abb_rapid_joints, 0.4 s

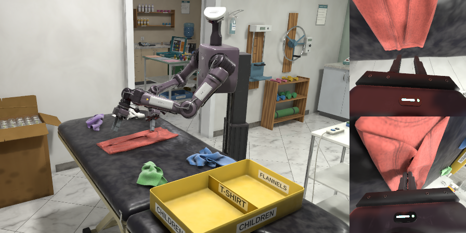R joints 25 43 -50 99 -53 -9 88, 436 -44 870, 12 67 -73, -45 69 56, 2. L joints 38 9 -28 73 -24 -86 63, 668 144 956, 41 23 -88, -30 95 10, 34. Torso joints 812. Base. Camera 641 1848 1576, -17 -94 -31, -98 18 2
T_ROB_R: MoveAbsJ [25.1,42.8,-49.6,99.1,-52.5,-9.4,88.0], vmax, fine, tool0;
T_ROB_R: g_MoveTo 2.3;
T_ROB_L: MoveAbsJ [37.8,8.8,-28.3,73.2,-23.9,-85.6,62.7], vmax, fine, tool0;
T_ROB_L: g_MoveTo 34.2;
Set_torso [812.3];
Set_base [0.0,0.0,0.0];

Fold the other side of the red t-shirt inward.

T_ROB_R: MoveAbsJ [25.6,43.4,-49.1,99.1,-53.3,-8.7,88.4], vmax, fine, tool0;
T_ROB_R: g_MoveTo 34.3;
Set_base [0.0,-0.1,0.0];
